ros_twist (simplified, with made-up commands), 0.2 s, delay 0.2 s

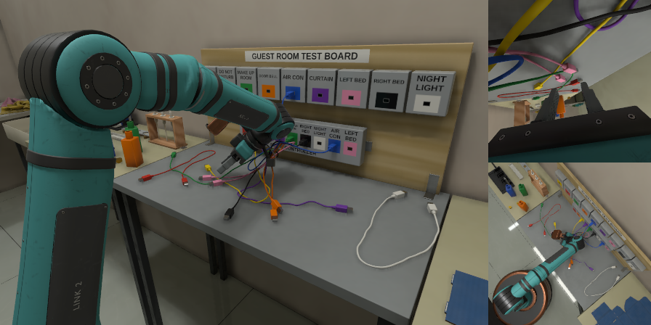R 599 391 65, -54 53 -66, -70 -72 0, 43. Camera 208 -393 446, 47 79 -39, 85 -53 -5

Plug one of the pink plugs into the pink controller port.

twist: {linear: {x: -0.007, y: 0.006, z: -0.079}, angular: {x: 0.12, y: 0.09, z: -0.07}}
gripper: {position: 0.043}
